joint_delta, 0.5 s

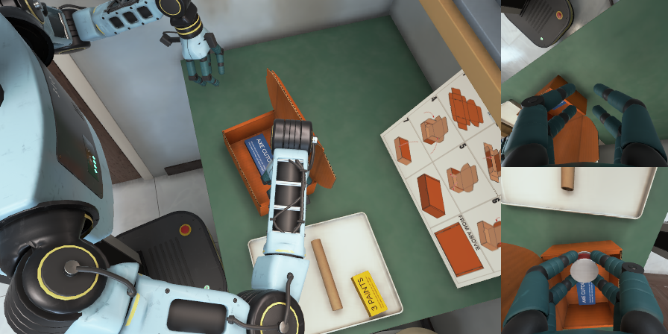R joints 51 31 -68 100 58 -95 -116, 441 -104 111, 0 0 -100, -100 6 0, 16, tips 19 -16 130, 19 16 131, -19 15 130, -19 -15 130. L joints 2 41 -8 126 54 -100 -97, 395 232 156, 14 -24 -96, 65 76 -9, 24, tips 19 20 131, 19 -20 131, -19 -20 131, -19 20 131. Torso joints 763. Base. Camera 266 -381 901, 14 41 -90, 91 -40 -4

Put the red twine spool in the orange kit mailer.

R513440481468488498492485t499507497i500487495m500489496r500512495 L499500501500501501499501t500500500i500500500m500500500r500500500 B500500500
